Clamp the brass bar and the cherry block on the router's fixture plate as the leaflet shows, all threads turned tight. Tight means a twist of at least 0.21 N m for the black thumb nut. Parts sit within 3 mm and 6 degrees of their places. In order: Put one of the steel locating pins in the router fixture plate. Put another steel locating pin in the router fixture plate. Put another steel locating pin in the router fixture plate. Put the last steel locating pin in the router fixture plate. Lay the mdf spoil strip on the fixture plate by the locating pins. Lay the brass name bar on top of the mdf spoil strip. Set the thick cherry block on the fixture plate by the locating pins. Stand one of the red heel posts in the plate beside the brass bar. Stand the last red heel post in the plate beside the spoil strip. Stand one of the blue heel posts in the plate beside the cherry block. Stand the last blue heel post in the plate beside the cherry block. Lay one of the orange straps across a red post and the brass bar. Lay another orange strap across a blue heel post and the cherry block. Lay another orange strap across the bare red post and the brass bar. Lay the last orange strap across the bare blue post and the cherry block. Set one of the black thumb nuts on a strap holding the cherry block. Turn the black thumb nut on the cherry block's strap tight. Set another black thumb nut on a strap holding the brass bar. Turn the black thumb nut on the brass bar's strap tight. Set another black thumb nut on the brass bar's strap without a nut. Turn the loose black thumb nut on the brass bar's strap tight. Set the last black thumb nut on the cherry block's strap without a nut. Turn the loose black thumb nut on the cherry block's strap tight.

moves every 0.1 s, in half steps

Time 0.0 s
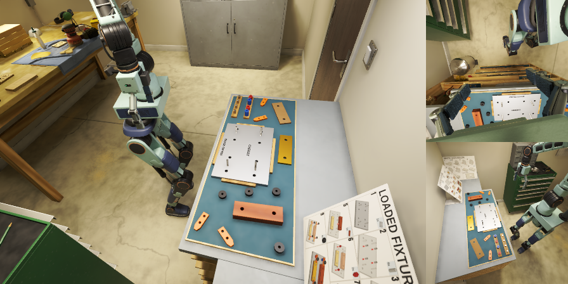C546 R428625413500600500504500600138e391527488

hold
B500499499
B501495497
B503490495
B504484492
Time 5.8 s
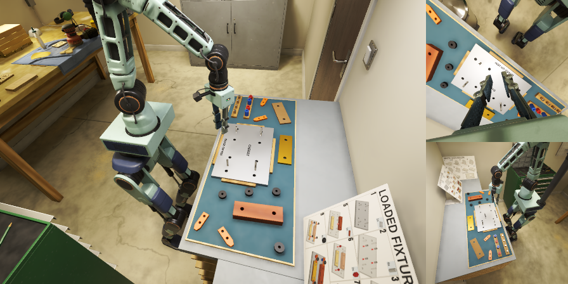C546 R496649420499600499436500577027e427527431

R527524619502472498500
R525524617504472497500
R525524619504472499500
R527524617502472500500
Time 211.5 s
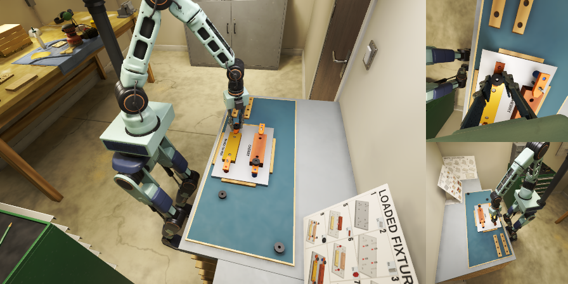C546 R513675448501600502597499525029e456539450

R500500498500518500500
R500500498500518500500
hold
hold
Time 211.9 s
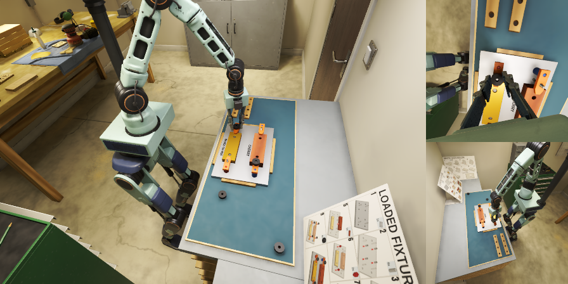C546 R513675448501600502599499516029e456539451

R500500498500502500513
hold
hold
hold
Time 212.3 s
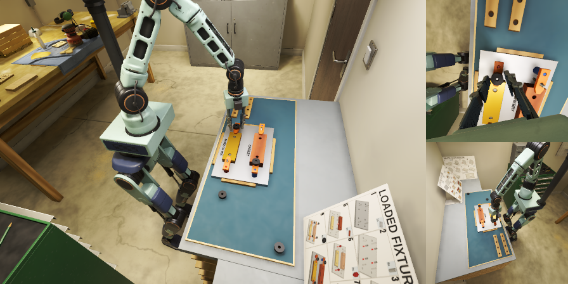C546 R513675448501600502599499516043e456539450

R500500502
hold
hold
hold
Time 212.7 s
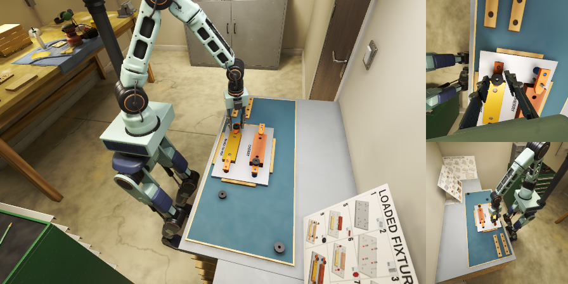C546 R513675448501600502599499516043e456539451

R500480500
R499460496500496500504
R494446477500478500500
R489446449500456500500
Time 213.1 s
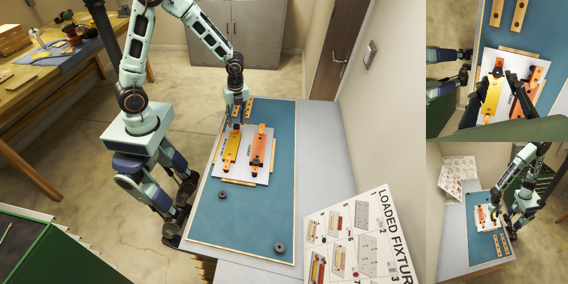C546 R512666445501600502596499527047e451536448

R483464416498434500500
R477486392498418498500
R473500383498412500500
R473500381498412500500
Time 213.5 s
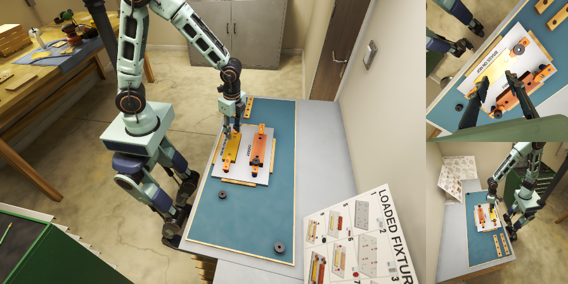C546 R507663421501600501564499577047e446532436

R473500381498410500500
R473500383498412500500
R474500385498414500500
R473500383498412500500
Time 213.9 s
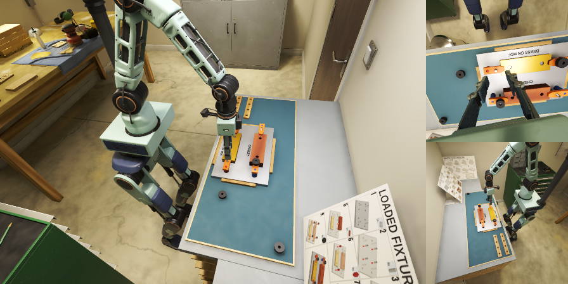C546 R500663395500600501502499600047e445532425

R473504383498410498500
R475514385498412498500e514512453
R477532390498412500500
R479550406498418500500
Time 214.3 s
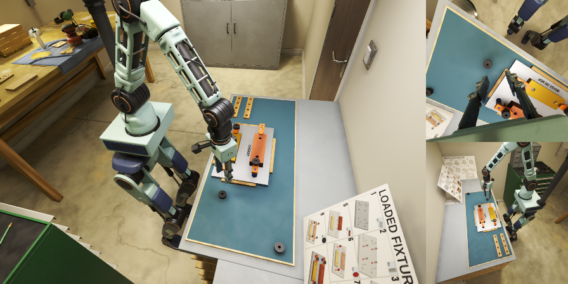C546 R495668371500600500441500581047e448535413

R485562436498440500500
R492560467498466500500
R498536490
R500512500
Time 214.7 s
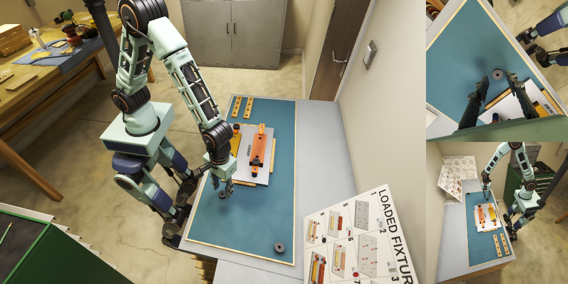C546 R493678364500600500424500565047e454541403

R498500502498500498500
hold
hold
hold
hold
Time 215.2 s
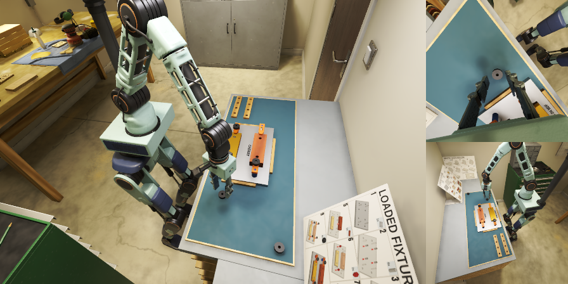C546 R493678364500600499424501565047e454540404

R500516500500496500500
R500530500500494500500
R500536500
R500532500500498500475
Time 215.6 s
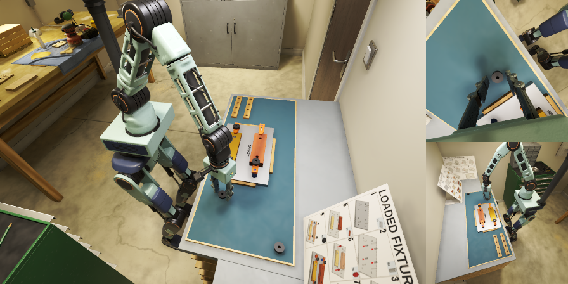C546 R493684364500600499422501563047e456543401

R498520500
R500506500
hold
hold
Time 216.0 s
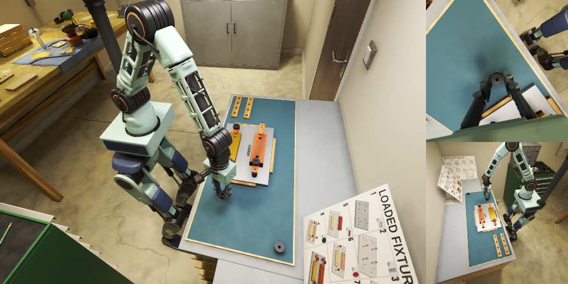C546 R493686364500600499422501563030e458544400

R500500500
hold
hold
R500484500
R500466502500494500500
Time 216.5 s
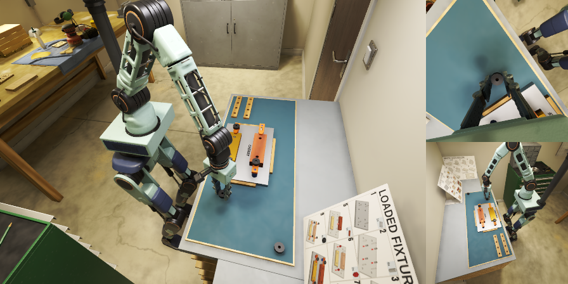C546 R493683364500600499422501562030e457543400

R502438514500466500500
R508420531502434500500
R513428565500412500500
R519450596500402502500
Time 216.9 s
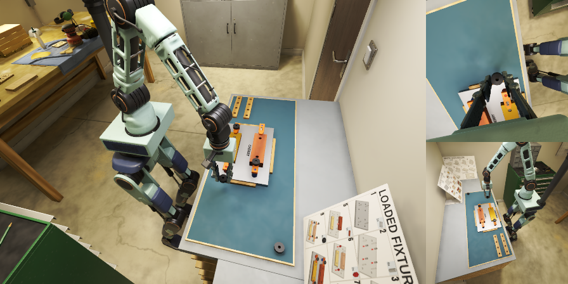C546 R495670372501600499403501524030e447536407

R522476614500400502500
R522496614500406502500
R516512589502428500500
R511520563502452500500
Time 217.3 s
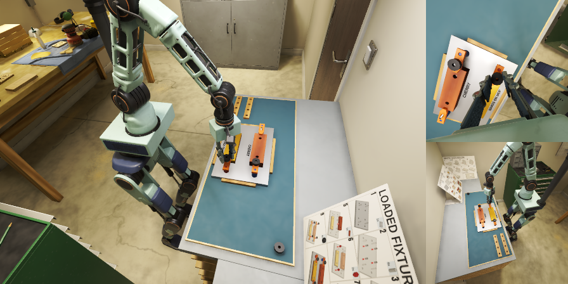C546 R499668396500600498411499454030e444533414

R505516530502478500500
hold
hold
hold
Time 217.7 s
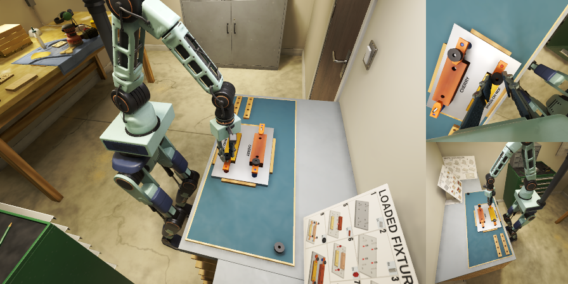C546 R500670398500600499414500449030e445533414

hold
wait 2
R500502500
R500508500
R500510500
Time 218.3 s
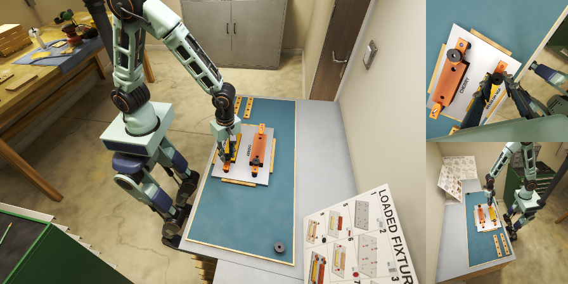C546 R500671398500600499414500449030e446534413

R500512500
R500510500
R500512500
R500510500
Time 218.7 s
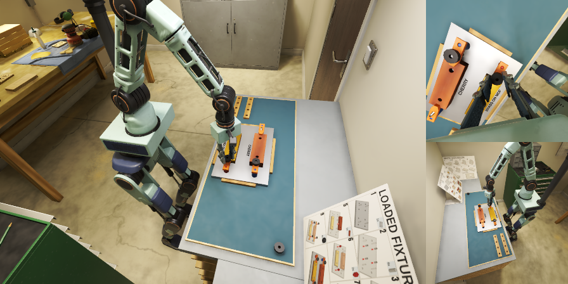C546 R500673398500600499414500449030e448535413

hold
hold
R500500500
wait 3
R500502500500502500505
R500502500500512500500
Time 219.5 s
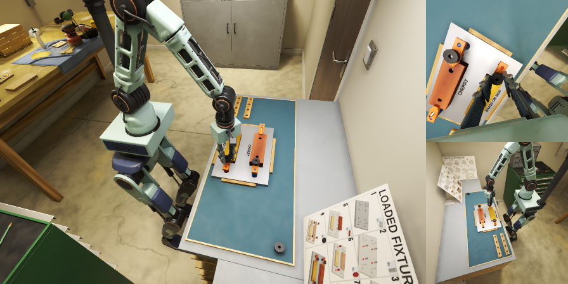C546 R500673398500600499414500449030e448535412

R500502500500552500500
R500502500500594500500
R500502500500614500500
R500502500500618500500
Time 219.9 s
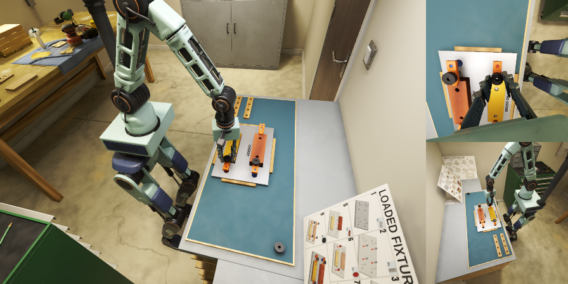C546 R500673398500600499400500506030e449535416

R500502500500620500500
R500502498500618502500
R500502498498620502500
R500502498498620500500
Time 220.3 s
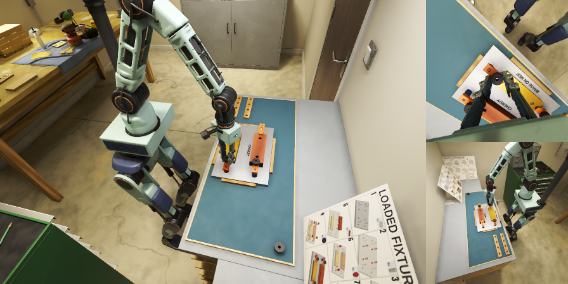C546 R500673398500600500433500574030e451535421

R500502498498618500500
R500502498498620500500
R500502498498616500500
R499502496498618500500
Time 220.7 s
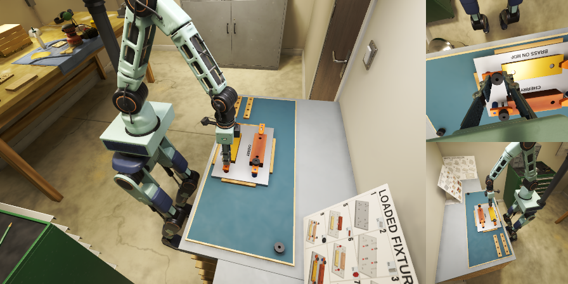C546 R500673399500600501526500597030e453535425

R501502496498620500500
R501502496498618500500e516508534
R501502496498620500500
R501502496498620500500
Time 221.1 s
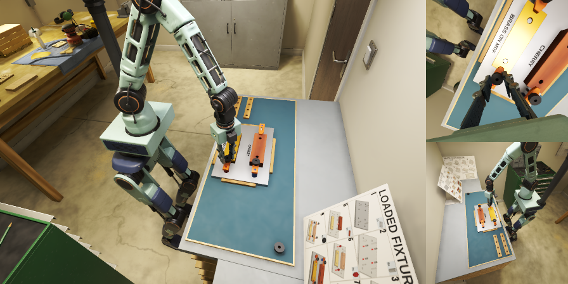C546 R500674399500600501591499541030e456536432

R501502496498620500500
R501502494498616500500
R501502494498618500500
R501502494498618502500
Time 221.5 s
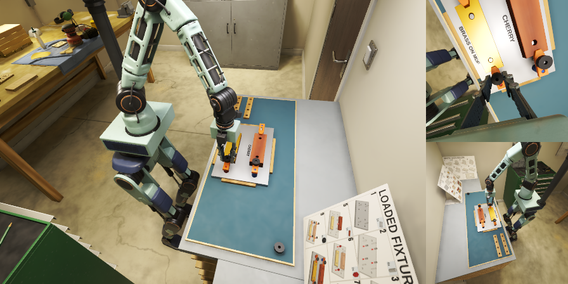C546 R500674399501600501589500454030e458538439

R501500494498616502500
R501500494498612500500
R501500494498568500500
R501500494498524500500
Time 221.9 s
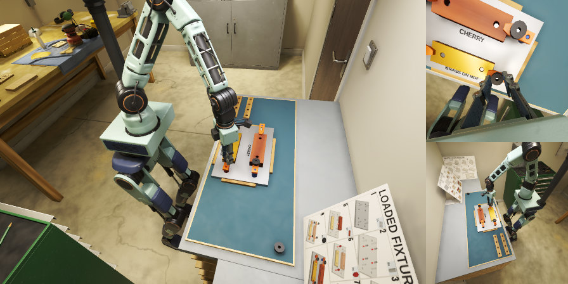C546 R500674399501600501535501407030e461541446

hold
hold
R500500500500500500500
hold
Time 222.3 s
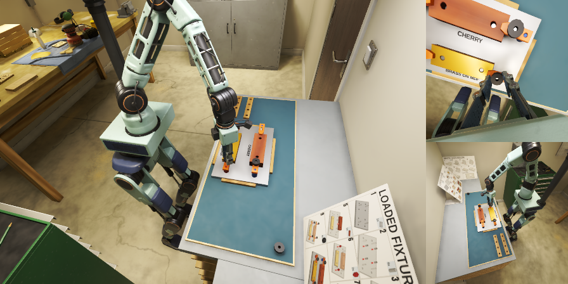C546 R500674399501600501533501406030e461541446

hold
hold
R499500496498496500510
R499500494498488500500
R499500494498450500500
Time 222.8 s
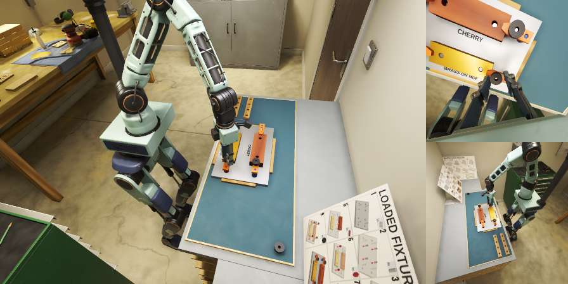C546 R500674398501600500541500409040e461541446

R500500498500410500500
R500500500500390500500
R500500502500386502500
R500500500500382502500
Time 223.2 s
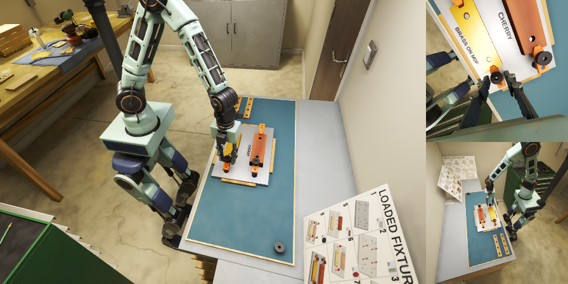C546 R500674398500600500595500468040e458538438

R500500500502382500500
R500500500502382500500
R500500500502384500500
R500502502500384502500
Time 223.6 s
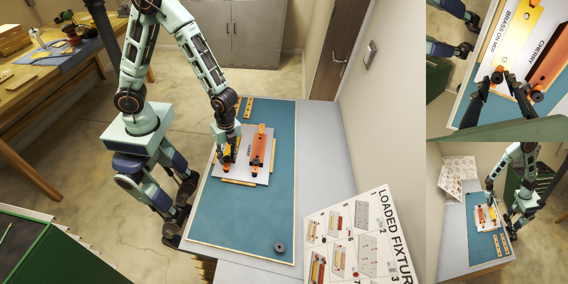C546 R500674398500600501584500554040e455536430

R500500502500382500500
R500500502502384500500e492496479
R498500500502384500500
R500500500500384500500
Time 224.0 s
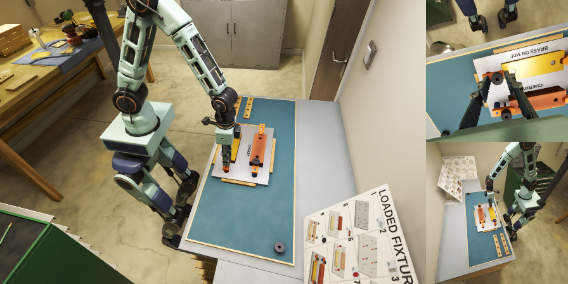C546 R500674398500600500510500599040e453535425

R500500500500384500500
R500500500502384500500
R500500500502386500500
R500500500500384500500
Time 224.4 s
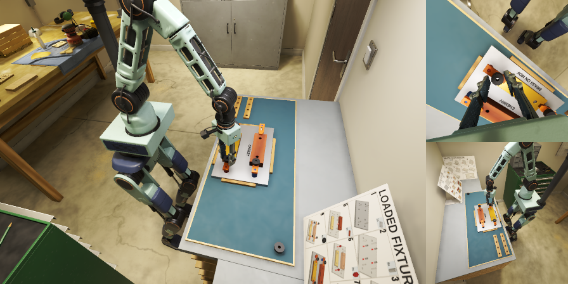C546 R500674398500600500429500571040e451535419

R500500502500382500500
R500500502500384500500
R500500500502382500500
R500500500502384500500e492500479
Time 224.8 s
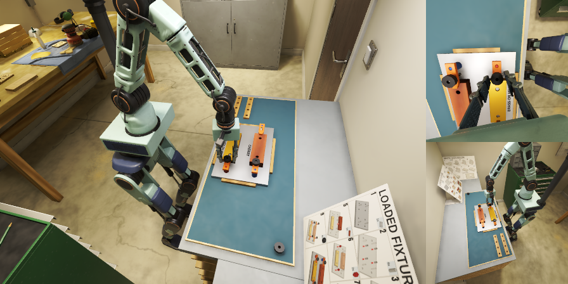C546 R500674398500600499401500489040e449535414

R500500500502384498500
R500500502500384498500
R500500500500382500500
R500500500502384500500
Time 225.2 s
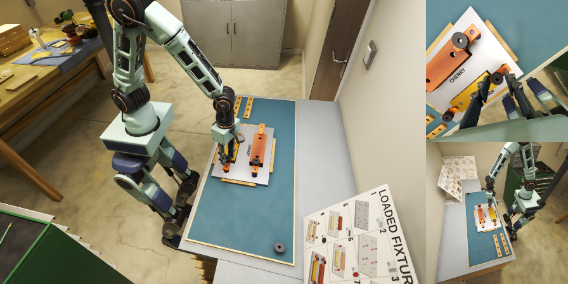C546 R500674398500600499446500416040e447535409

R500500500502392500486e481508451
R500500500502436498500
R500500500500488498500e490504477
R500500502500548500500
